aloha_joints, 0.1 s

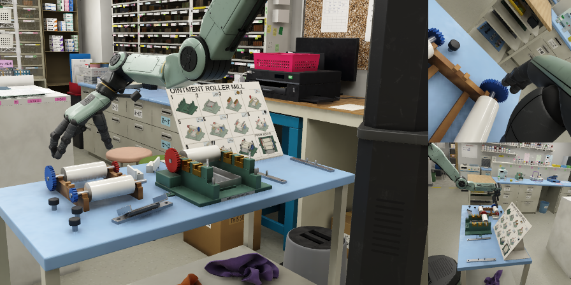R joints 23 32 58 37 -79 -92, 701 -132 109, 15 -9 -98, 47 88 0, 115, tips 14 -22 144, 29 134 146, 6 134 149, -14 52 68. Torso joints 834. Base. Camera -135 867 420, 39 -89 -22, -92 -40 2
[0.400, 0.565, 1.007, 0.637, -1.374, -1.603, 1.00, 0.014, -0.022, 0.144, 0.029, 0.134, 0.146, 0.006, 0.134, 0.149, -0.014, 0.052, 0.068, 0.834, 0.000, 0.000, 0.000]

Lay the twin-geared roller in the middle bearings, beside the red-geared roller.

[0.400, 0.568, 0.986, 0.639, -1.359, -1.613, 1.00, 0.015, -0.021, 0.144, 0.029, 0.134, 0.146, 0.006, 0.134, 0.149, -0.014, 0.052, 0.068, 0.834, 0.000, 0.000, 0.000]
